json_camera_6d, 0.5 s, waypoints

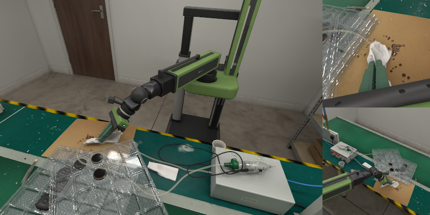R -264 136 758, -67 73 14, -43 -54 72, 3. Camera 1346, 4 -81 -59
{"arm": {"position": [-0.264, 0.136, 0.758], "rotation": [-0.601, -0.422, -0.678, -0.431, -0.543, 0.720], "gripper": 0.003}}

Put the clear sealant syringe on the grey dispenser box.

{"arm": {"position": [-0.264, 0.137, 0.759], "rotation": [-0.608, -0.417, -0.676, -0.432, -0.541, 0.722], "gripper": 0.035}}
